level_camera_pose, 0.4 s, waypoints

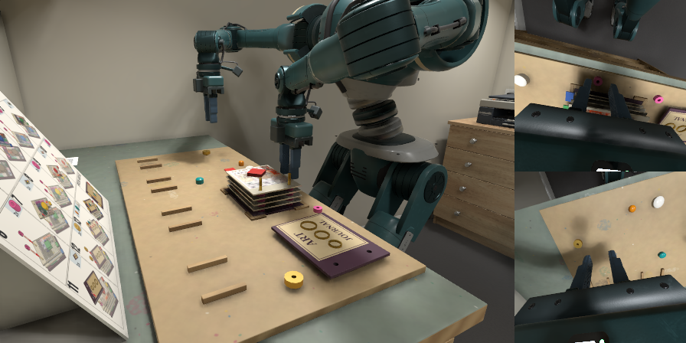R -138 153 944, -1 100 0, 45 0 -90, 30. L 75 244 712, 0 100 0, 44 0 -90, 32. Base. Camera 1097, 0 32 95, 100 1 0
R465538486499600500545500410030 L519561428500600500544500410032 B500500500

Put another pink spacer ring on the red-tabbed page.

L518568429500600500544500410032
